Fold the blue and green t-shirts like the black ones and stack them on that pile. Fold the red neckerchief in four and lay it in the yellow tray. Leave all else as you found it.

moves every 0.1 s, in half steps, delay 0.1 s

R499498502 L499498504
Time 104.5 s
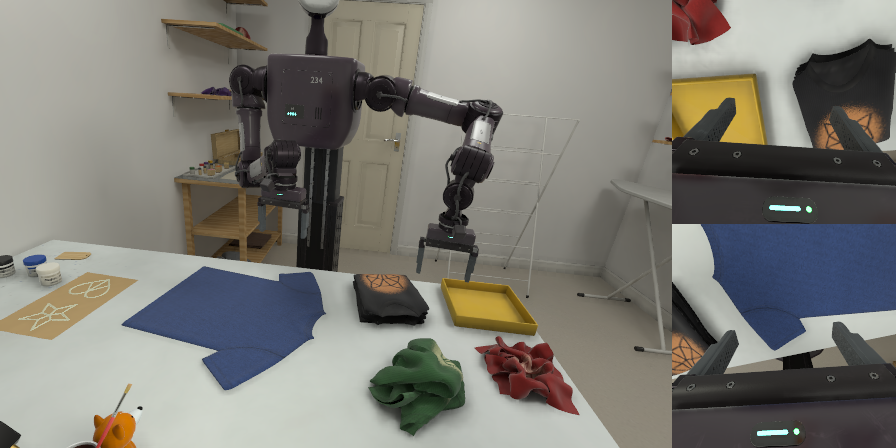C519 R468587471500600500404500527110e430563547 L575599447500600500404500527110e604503508

B504497500
B514490500
B526482500
B536475500
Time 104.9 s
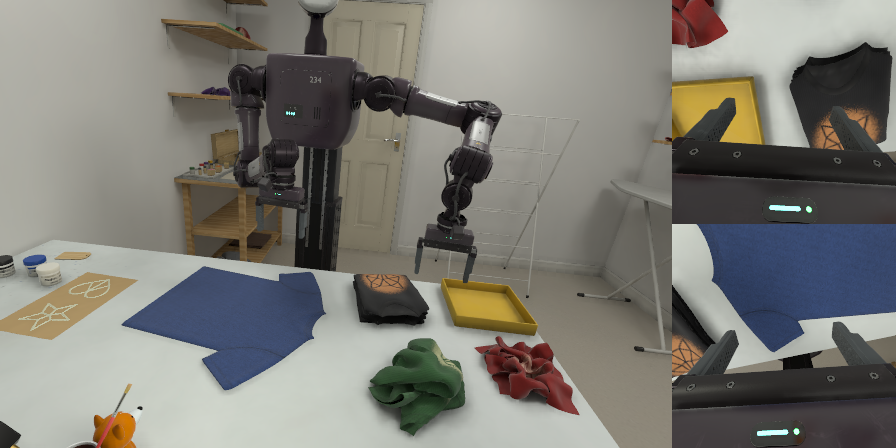C519 R464586467499600500404500526110e425563542 L570599443499600500404499526110e599503504

B541472499
R494502498 B540472499
B534477500
B523484500
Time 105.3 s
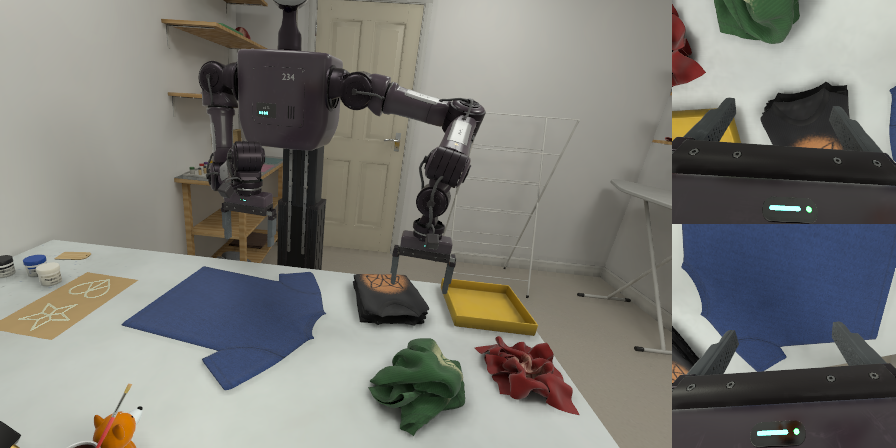C519 R446587452500600501404500527110e409563529 L552599428500600501404500527110e583503490

B509494500
hold
hold
hold
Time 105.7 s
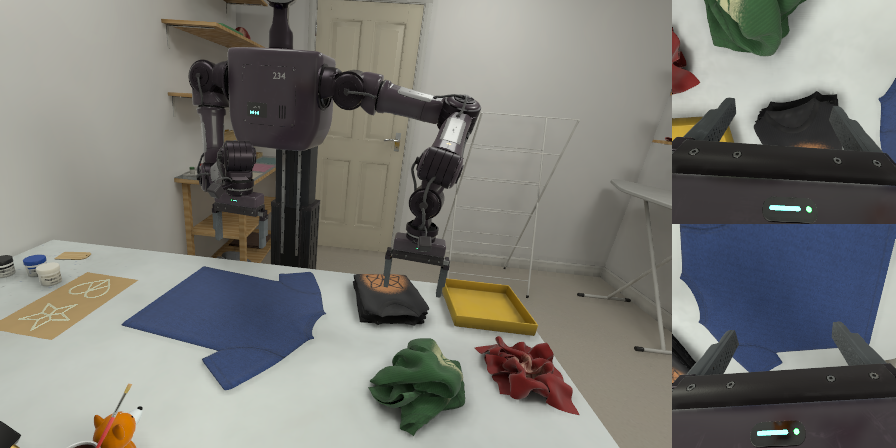C519 R445586451500600500404500527110e406563527 L551599427500600500404500527110e581501488

hold
hold
hold
hold
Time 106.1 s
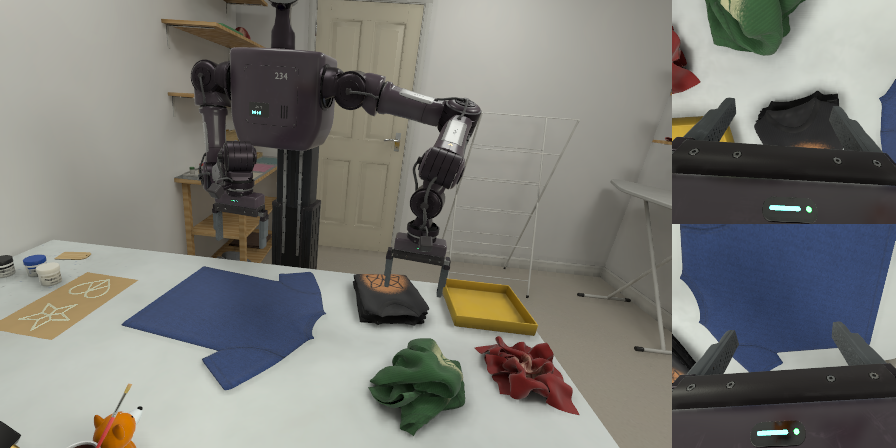C519 R444587450500600500404500527110e407563527 L551599427500600500404500527110e581503488

hold
hold
R487510501498500499460 L480498497500500500460
R477520500496500501460 L457498490500500500460e485548488
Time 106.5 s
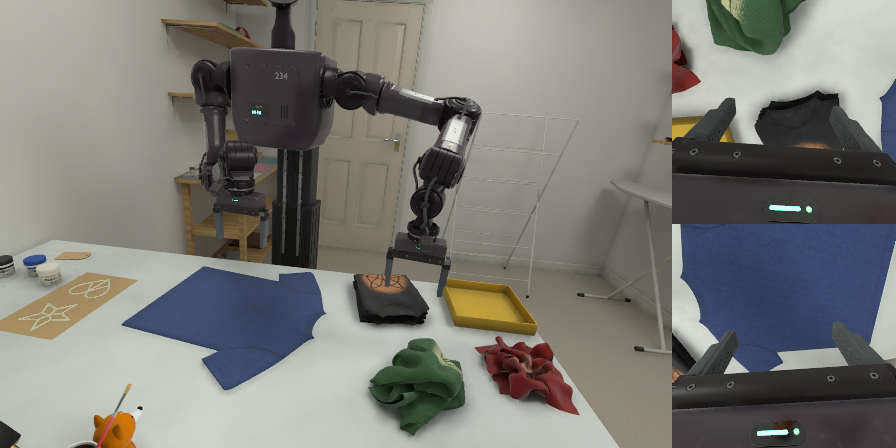C519 R445587451500600500404500527110e407563527 L551599427500600500404500527110e581503488

R470524502496500501460 L444498485498500499460e481544478
R466528501494500500500 L438498483498500499460e477538471
R465530499493500502460 L432500482498500499460e472538465
R461532498493500502460 L429502479498500501461e469534461
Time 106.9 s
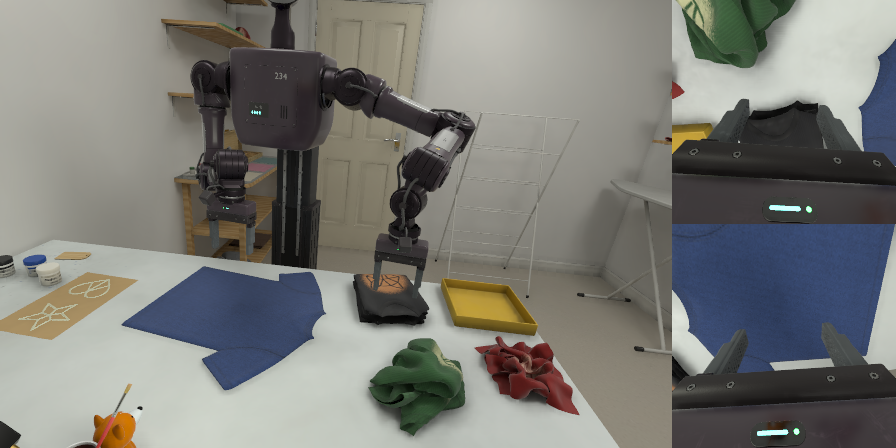C519 R437594450499600495404500527071e402564532 L536599422500600499404500527064e575514482

R460536495493500502469 L425504478e465528453
R457536492491500502500 L421504476e460522448
R453536491491500502500 L416506473498500499500e457516445
R451536491491500502500 L415508471e452510441
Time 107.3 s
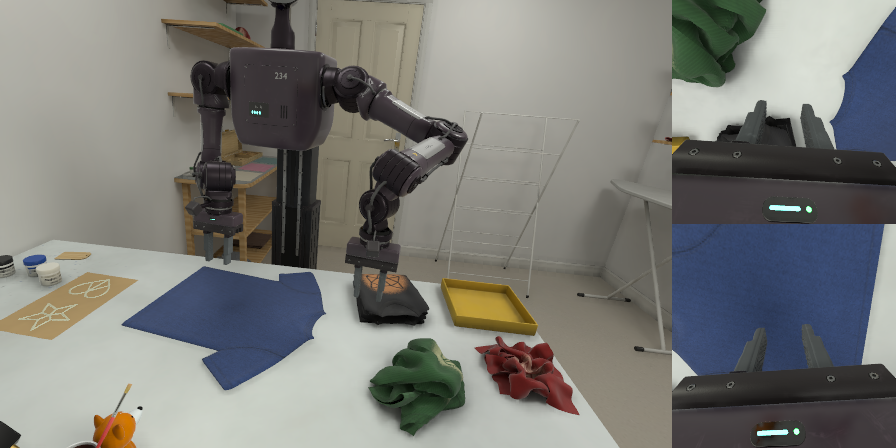C519 R429601449498600491404500526040e398564536 L521601417499600499404500527040e569518474

R452534487489500503500 L413508470498500501500e446506440
R452534485491500504500 L411508469496500501500e444502441
R450532484498500501500 L411510469e438496439
R450530484502500499500 L411512468e431490440
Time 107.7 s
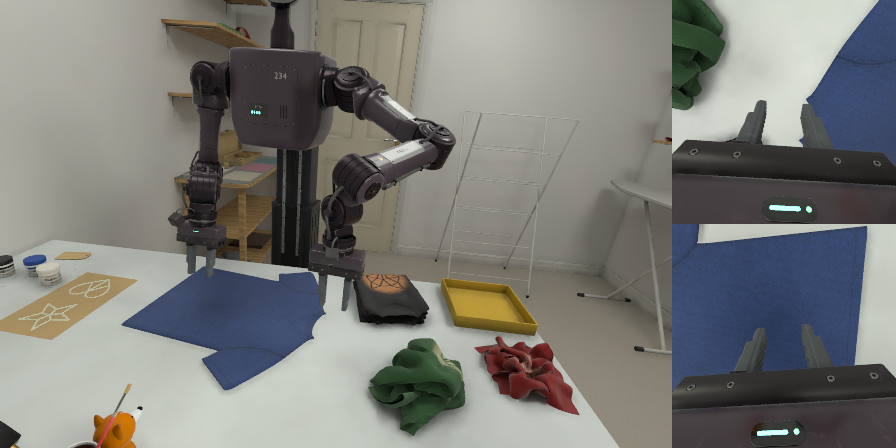C519 R417610444496599485404500526040e395564540 L499604409499600496404500527040e554519458

R451530481505500497500 L414514466498500501500e427494447
R452530479507500498500 L418514465e424506459
R452526477507500498500 L422518468496500501500e422514466
R453524475507500498500 L424522469
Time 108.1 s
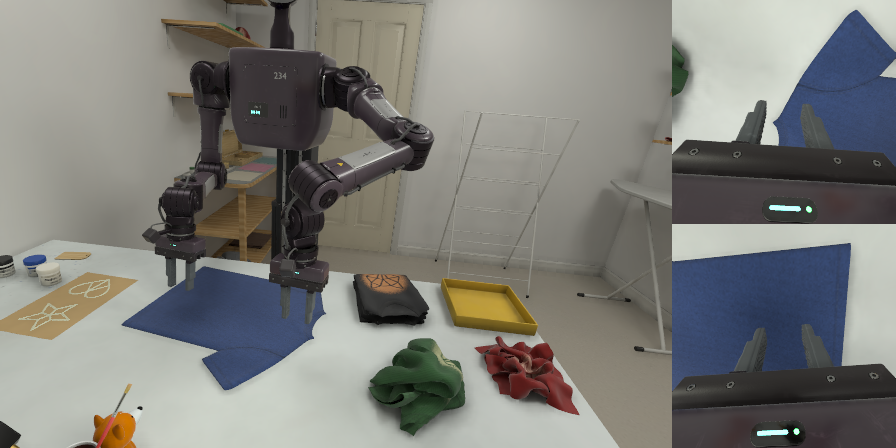C519 R407616440497599489404500526040e399564537 L483607401499600495404500527040e542518450

R454522473506500500500 L427528470
R456520471506500500500 L431532471498500501500
R460518472507500498500 L437536472496500501500
R464514474505500497500 L443536474
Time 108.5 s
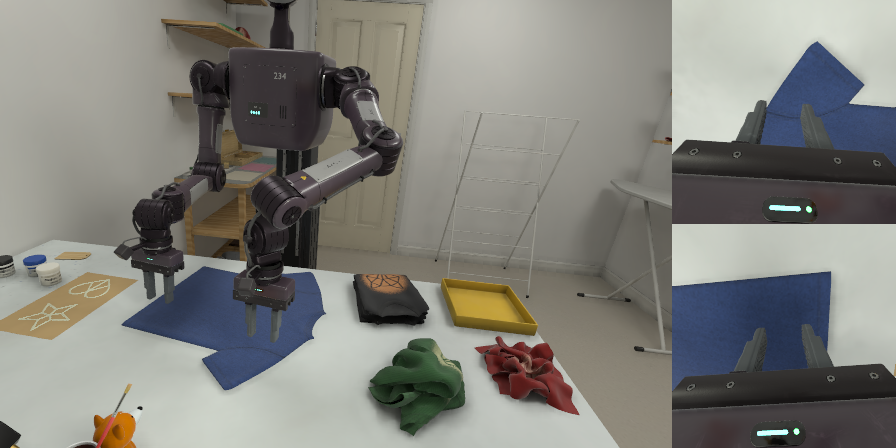C519 R397621433499600495404500526040e400564528 L467614394498600494404500526040e524522445

R466512474504500499500 L449534476
R468510475 L454532479498500501500
R473508478502500499500 L459530483
R478506484504500499500 L467524485
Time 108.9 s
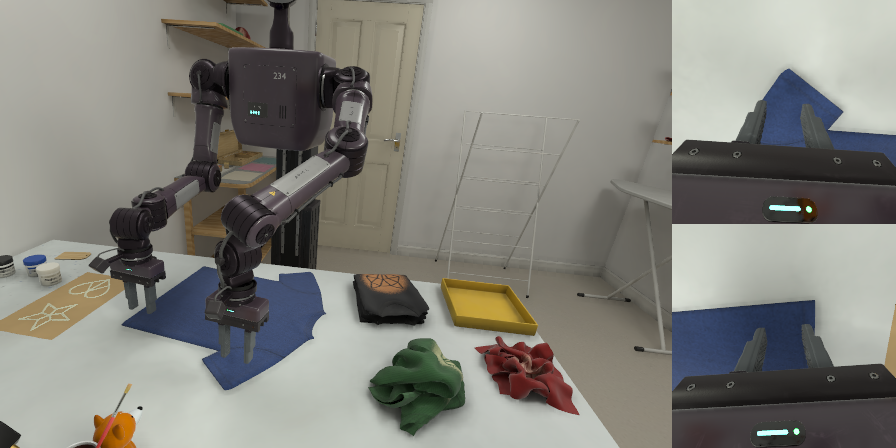C519 R389625427500600499404501526040e399561518 L455623388498600493404500527040e501524445

R486502490 L481512493
hold
L505496505498500499500
hold
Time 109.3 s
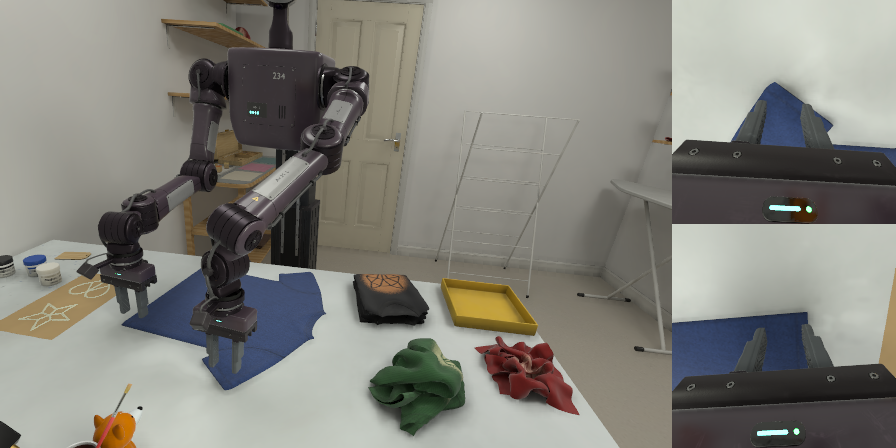C519 R387625425500600500404500526040e398560515 L452625386498600492404500527040e494523446

hold
hold
hold
hold
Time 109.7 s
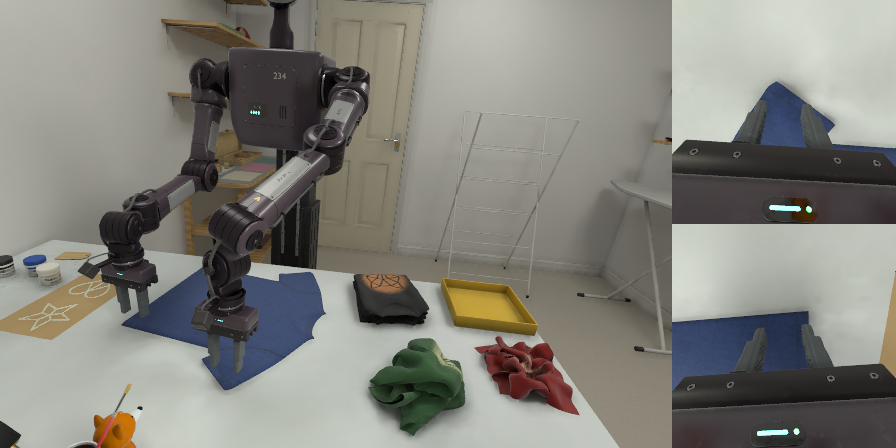C519 R388625425500600500404500526040e398560515 L452625386498600492404500527040e494524446

hold
R499498504
hold
hold
hold
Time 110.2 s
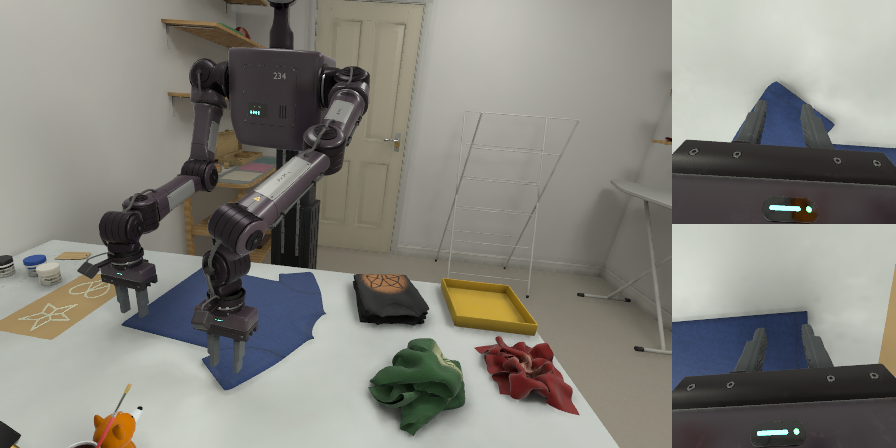C519 R387625425500600500404500526040e398560515 L452625386498600492404500527040e494524446

R501504502 L503502505
R502510501 L501510504
R502516501 L500516506
R499520502 L496514505498500501500
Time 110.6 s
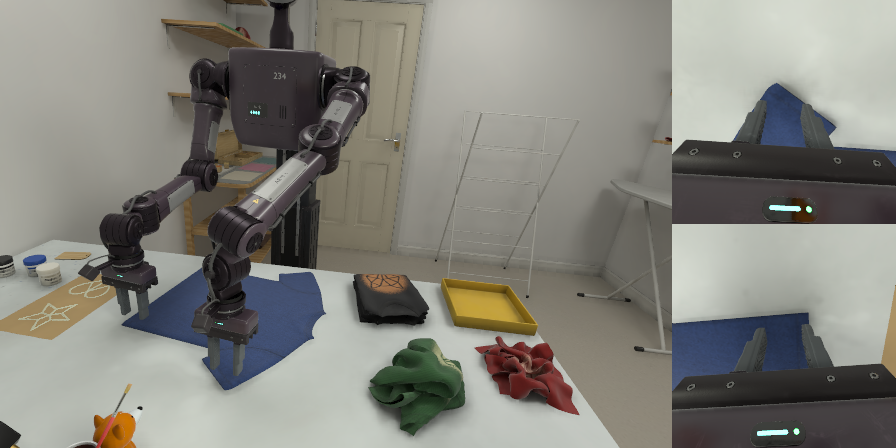C519 R388627425500600500404500526040e398560515 L452627386498600492404500527040e491524447

R499520502 L496512499496500501500e463502515
R501518502 L502516507498500499500e460502516
R502516501 L504522522502500499500e487508511
R500512500 L503512513e516516502
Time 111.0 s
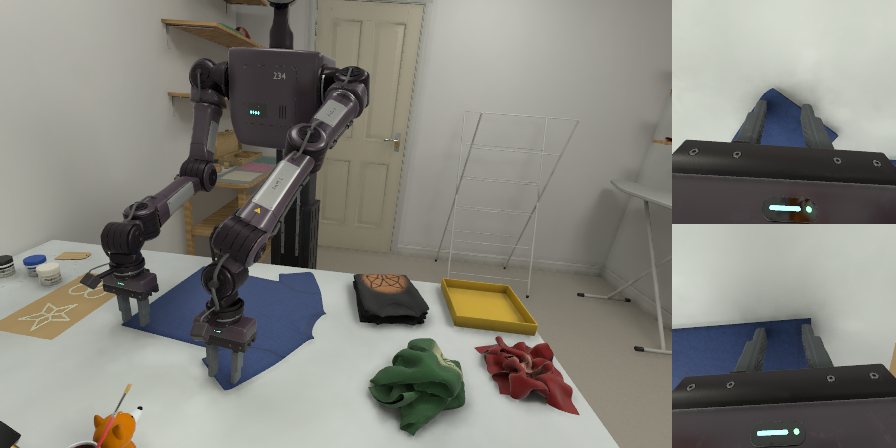C519 R387632425500600500404500526040e397559514 L451633387498600491404500527040e484525451

L507502506e516512500
R501500502 Le506504500
hold
hold
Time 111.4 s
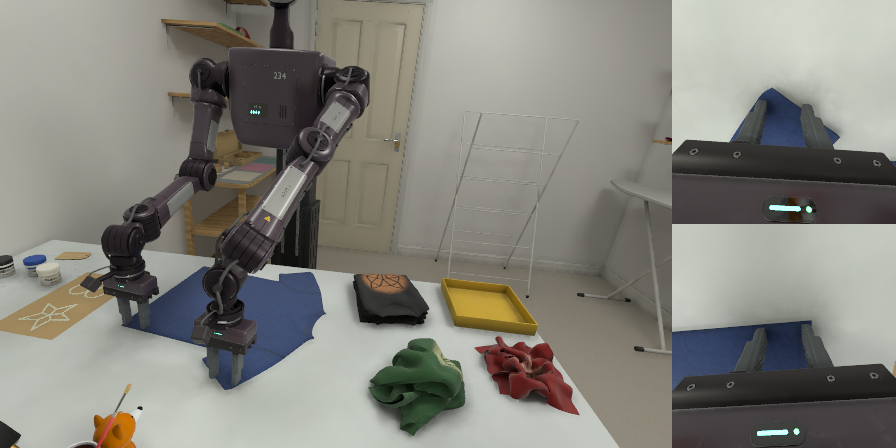C519 R387633425500600500404500526040e397559514 L452633386498600492404500527040e486527451

hold
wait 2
R501502502 L504502507
R501504502 L506504508e503506503
L506504508e506508502
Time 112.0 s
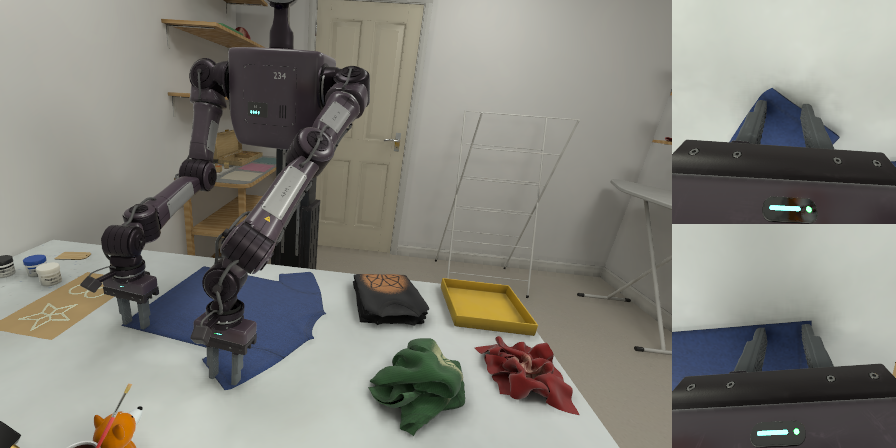C519 R387633425500600500404500526040e397559514 L451633386498600492404500527040e486527451

Le501506502
hold
R499504502
hold
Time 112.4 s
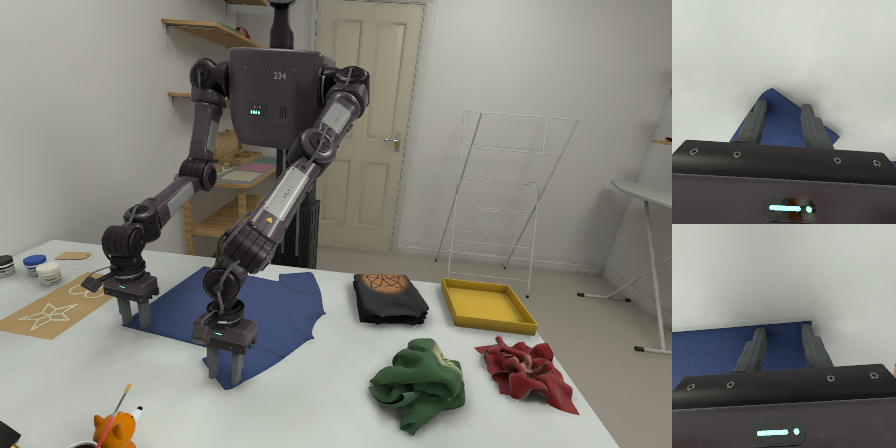C519 R387633425500600500404500526040e397559513 L452633387497600491404500527040e487527451

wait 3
R501504502500500500494 L506504508500500500494
hold
R501502502500500500494 Le501506502
hold
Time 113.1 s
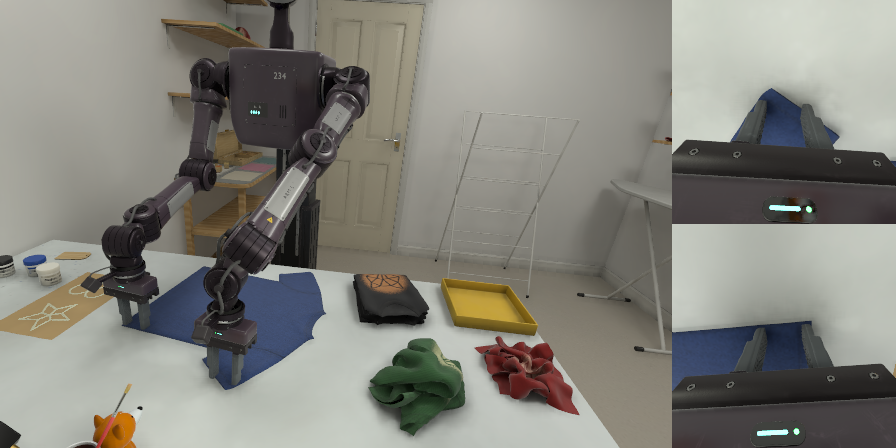C519 R387633425500600500404500526040e397559513 L452633387497600491404500527040e487528451

hold
L506504508
Le497502503
hold
